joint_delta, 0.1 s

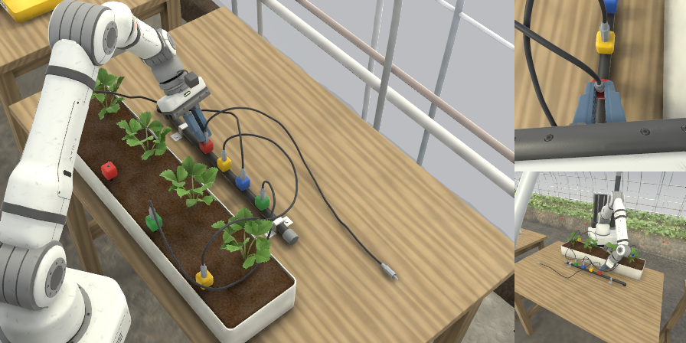R joints 1 51 88 -36 64 140, 603 -127 70, -27 -52 -81, -88 47 -1, 10. Torso joints 511. Base. Camera -438 -504 1252, 62 15 -77, 24 -97 1

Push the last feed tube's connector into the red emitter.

R505508504506479499490 T499 B500500500
